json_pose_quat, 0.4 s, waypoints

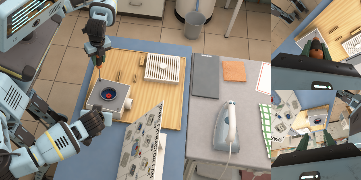R 443 -186 301, -8 67 -74, -99 -11 1, 50. L 343 142 222, 0 1 -100, 76 65 0, 32. Base. Camera 686 -894 1434, -9 60 -80, 98 21 4
{"right": {"position": [0.443, -0.186, 0.301], "rotation": [0.237, -0.693, 0.625, 0.270], "gripper": 0.050}, "left": {"position": [0.343, 0.142, 0.222], "rotation": [0.001, -0.417, -0.909, -0.003], "gripper": 0.032}, "base": [0.000, 0.000, 0.000]}

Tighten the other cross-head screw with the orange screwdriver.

{"right": {"position": [0.444, -0.186, 0.301]}, "left": {"position": [0.344, 0.143, 0.223], "rotation": [0.002, -0.426, -0.905, -0.003], "gripper": 0.000}}
